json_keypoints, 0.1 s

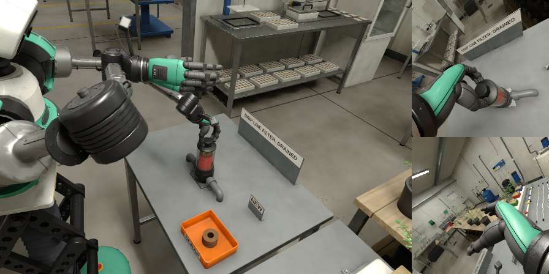R 476 -55 597, 92 36 -14, 38 -91 15, 96, tips 15 -12 123, 21 106 124, 4 106 125, -13 107 122, -28 104 102. L 579 106 207, 0 -3 -100, -88 -48 1, 44, tips 15 -17 124, 23 -76 125, 6 -76 125, -9 -40 66, -21 -39 59. Base. Camera 241 -728 910, 29 74 -61, 95 -31 8
{"right": {"points": [365.0, -98.4, 613.3, 453.9, -2.3, 587.8, 497.7, -108.3, 605.2], "thumb": [15.0, -12.0, 123.1], "index": [21.1, 105.6, 124.2], "middle": [4.0, 106.3, 125.3], "ring": [-12.5, 106.7, 121.6], "little": [-28.1, 104.4, 102.2]}, "left": {"points": [578.4, 108.7, 326.8, 550.7, 90.1, 207.1, 607.2, 121.2, 206.6], "thumb": [15.1, -16.7, 124.1], "index": [23.4, -76.1, 125.1], "middle": [6.5, -76.3, 125.1], "ring": [-9.5, -40.2, 65.8], "little": [-21.3, -38.7, 59.2]}, "base": [0.0, 0.0, 0.000]}

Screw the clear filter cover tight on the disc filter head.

{"right": {"points": [365.4, -98.6, 613.0, 454.1, -2.5, 587.6, 498.0, -108.5, 605.0]}, "left": {"points": [578.0, 107.8, 325.5, 559.9, 80.5, 205.9, 595.5, 132.0, 205.1], "thumb": [15.1, -18.7, 124.2], "index": [23.4, -75.1, 125.1], "middle": [6.4, -75.6, 125.1], "ring": [-9.5, -40.1, 65.1], "little": [-21.3, -38.7, 59.6]}}
